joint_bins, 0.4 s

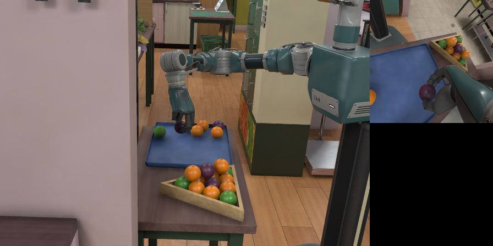R joints 72 52 -64 94 96 -93 -60, 511 -213 876, 4 -31 -95, -17 94 -31, 38, tips 15 19 124, 24 72 126, 7 72 125, -10 42 57, -22 41 51. Torso joints 596. Camera 973 1044 1419, -33 -87 -37, -94 34 3

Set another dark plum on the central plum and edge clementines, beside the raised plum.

137 85 124 125 118 128 167 62 128 128 128 128 128 128 128 128 128 128 128 128 128 128 128 128
